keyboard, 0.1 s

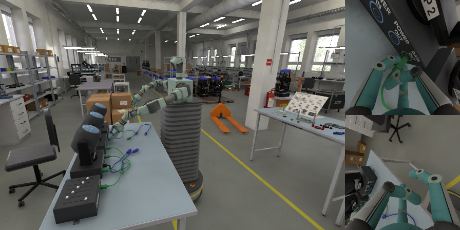R -464 486 1981, -62 76 -19, 73 65 22, 36, tips 0 28 102, 21 13 147, -22 13 146. L -507 608 1345, -62 76 -21, -74 -65 -16, 23, tips 0 -28 102, 14 -6 150, -15 -4 149. Base. Camera 1505, 0 29 96, 100 -1 0

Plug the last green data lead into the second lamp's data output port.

R> x1 L> x15
